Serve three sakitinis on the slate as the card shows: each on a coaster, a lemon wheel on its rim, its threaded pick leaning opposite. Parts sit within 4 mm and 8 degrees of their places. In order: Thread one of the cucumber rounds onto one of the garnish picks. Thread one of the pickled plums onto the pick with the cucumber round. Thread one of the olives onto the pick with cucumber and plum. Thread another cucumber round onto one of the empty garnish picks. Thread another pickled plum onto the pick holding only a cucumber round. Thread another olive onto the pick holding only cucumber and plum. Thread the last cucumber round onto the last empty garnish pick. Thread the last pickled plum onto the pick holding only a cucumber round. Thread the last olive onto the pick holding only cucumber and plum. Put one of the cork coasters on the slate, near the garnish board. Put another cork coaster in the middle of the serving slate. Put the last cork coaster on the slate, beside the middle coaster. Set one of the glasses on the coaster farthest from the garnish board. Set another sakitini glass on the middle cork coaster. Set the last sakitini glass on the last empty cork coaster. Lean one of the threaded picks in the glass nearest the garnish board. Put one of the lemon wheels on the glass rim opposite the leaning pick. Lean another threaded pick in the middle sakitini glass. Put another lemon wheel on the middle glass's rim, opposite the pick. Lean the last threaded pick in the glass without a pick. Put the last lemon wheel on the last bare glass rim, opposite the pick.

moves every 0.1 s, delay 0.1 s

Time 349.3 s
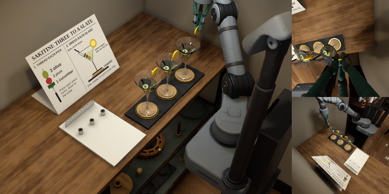C546 R560768633494599492515509598012e576718586

R496513496500501498500
R495515494
R495513494
R495511494500500500500
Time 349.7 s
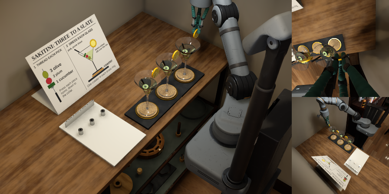C546 R558773631496600492516509598012e577720584

R496510495
R496509496
R497507496
hold
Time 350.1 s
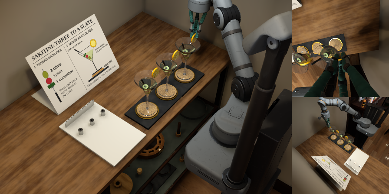C546 R556778629496600492516509598012e578721582

hold
hold
R500500500500500500514
hold
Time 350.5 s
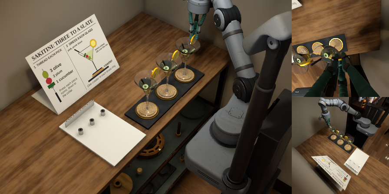C546 R556778629496600492516509598012e578721582

hold
hold
R500498501
R502487501
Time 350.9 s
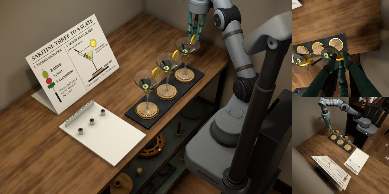C546 R556778629496600492516509598026e578721582

R504475500
R511469493
R519469486
R523472482
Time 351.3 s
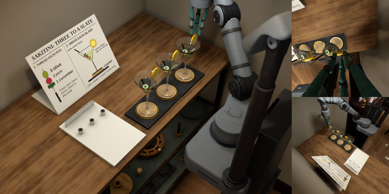C546 R559767627495600492516509598026e579713579

R521479484499500500500
R511489491
R503498497
hold
